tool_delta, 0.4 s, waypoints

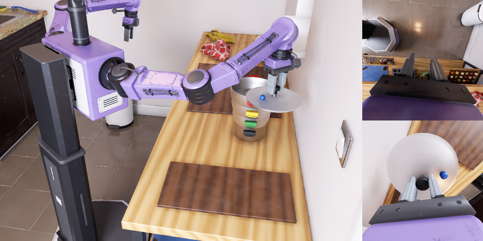R 336 569 1150, 0 100 0, -87 0 -49, 32. L -284 638 1916, -16 98 6, 29 -1 96, 40. Base. Camera 871, 0 52 85, 100 0 0

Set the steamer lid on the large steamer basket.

R410488500500500429468 L501500500 B500500500
